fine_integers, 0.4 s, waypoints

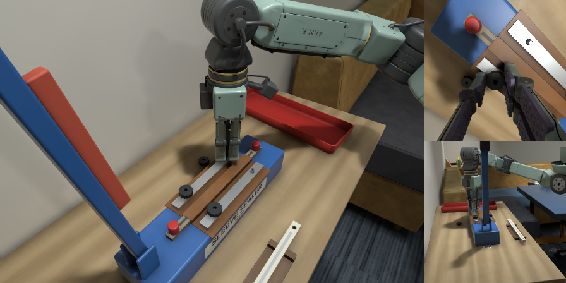R 694 119 101, 0 0 -100, -79 61 0, 24. Base. Camera 394 417 461, 58 -51 -63, -67 -74 -2
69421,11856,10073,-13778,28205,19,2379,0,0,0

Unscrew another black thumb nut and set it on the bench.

69442,11866,10849,-12832,28667,85,1597,-2,5,2
